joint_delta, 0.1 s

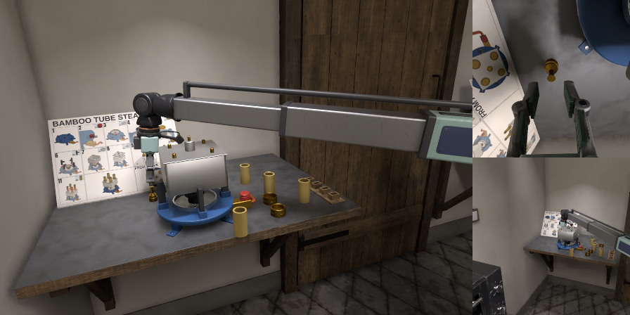R joints 39 95 289 289 4 -89 143, 880 -654 87, 12 -1 -99, 4 100 0, 36. Torso joints 537. Base. Camera 891 293 430, -29 -90 -31, -95 32 -5

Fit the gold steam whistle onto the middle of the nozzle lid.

R500498500500500502500500 B500500500
